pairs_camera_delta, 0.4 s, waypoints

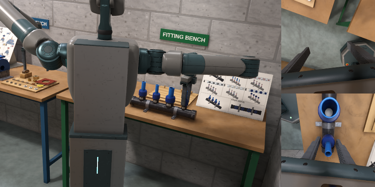R 262 49 1673, -8 93 35, 51 -26 82, 53. L -661 -160 1806, -8 93 35, 99 5 9, 128. Base. Camera 717, 8 -93 -35

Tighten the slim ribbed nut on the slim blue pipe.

R: position x=+22 y=-82 z=-24 rotation rx=+0.0 ry=+0.1 rz=+0.0 | base forward=+0 left=+0 turn_left=+0.0
